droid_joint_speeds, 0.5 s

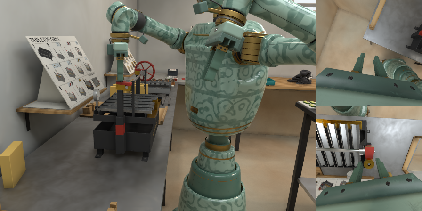R joints 116 0 -101 67 -102 106 -133, 504 40 333, 1 0 -100, 25 97 0, 38. L joints 101 89 -65 120 133 -119 -129, 400 431 391, 37 0 -93, -32 -94 -13, 28. Torso joints 343. Base. Camera 769 944 484, -41 -87 -27, -91 41 3

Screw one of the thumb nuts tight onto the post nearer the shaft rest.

[0.00, 0.00, 0.00, 0.00, 0.00, 0.00, -0.01, 1.00, 0.00, 0.00, 0.00, 0.00, 0.00, 0.00, 0.00, 0.75, 0.000, 0.000, 0.000, 0.000]
